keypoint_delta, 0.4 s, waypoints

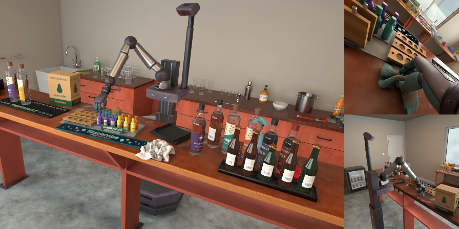R -459 650 1651, 0 100 0, -45 0 -89, 9, tips 18 31 125, 21 57 126, 3 55 126, -13 48 122, -27 51 109. Base. Camera 674, 3 35 93, 100 -9 0

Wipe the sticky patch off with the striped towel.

R455502520496501492504501509t500527490i499486494m501492497r500500500l500500500 B500500500
